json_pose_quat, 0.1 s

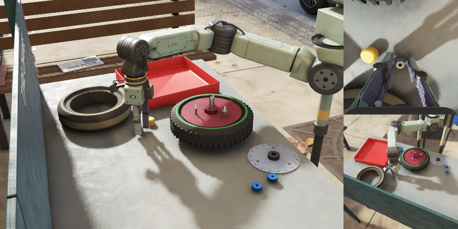R 816 -90 907, 0 0 -100, 50 87 0, 28. Camera 1036 962 1547, -25 -83 -49, -95 31 -4
{"arm": {"position": [0.816, -0.090, 0.907], "rotation": [0.002, -0.259, -0.966, 0.000], "gripper": 0.028}}

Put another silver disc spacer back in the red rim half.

{"arm": {"position": [0.816, -0.090, 0.902]}}
